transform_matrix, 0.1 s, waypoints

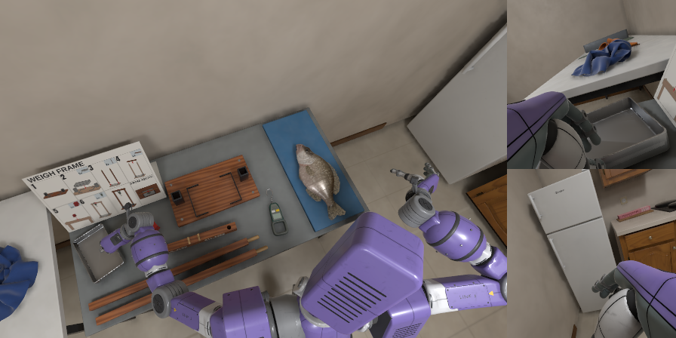R 424 -445 1090, 78 -7 -62, -6 -100 3, 96, tips 15 -12 123, 21 106 124, 4 106 125, -13 107 122. L 455 662 772, 10 36 -93, 48 -84 -27, 17, tips 15 -31 125, 23 -64 126, 6 -63 126, -10 -40 66. Base. Camera 164 180 1946, 39 -11 -92, -21 -98 3
right matrix: 0.619 -0.064 0.783 0.424 -0.014 -0.997 -0.070 -0.445 0.785 0.032 -0.618 1.090; gripper: 0.096; thumb: 0.015 -0.012 0.123; index: 0.021 0.106 0.124; middle: 0.004 0.106 0.125; ring: -0.013 0.107 0.122
left matrix: 0.871 0.480 0.102 0.455 0.419 -0.835 0.356 0.662 0.256 -0.267 -0.929 0.772; gripper: 0.017; thumb: 0.015 -0.031 0.125; index: 0.023 -0.064 0.126; middle: 0.006 -0.063 0.126; ring: -0.010 -0.040 0.066
base: 0.000 0.000 0.000

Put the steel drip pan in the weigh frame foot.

right matrix: 0.619 -0.064 0.783 0.423 -0.014 -0.997 -0.071 -0.445 0.786 0.033 -0.618 1.091
left matrix: 0.870 0.482 0.102 0.457 0.420 -0.834 0.358 0.664 0.258 -0.268 -0.928 0.748; gripper: 0.004; thumb: 0.016 -0.042 0.122; index: 0.023 -0.058 0.125; middle: 0.006 -0.057 0.124; ring: -0.010 -0.041 0.064
base: 0.000 0.000 -0.001
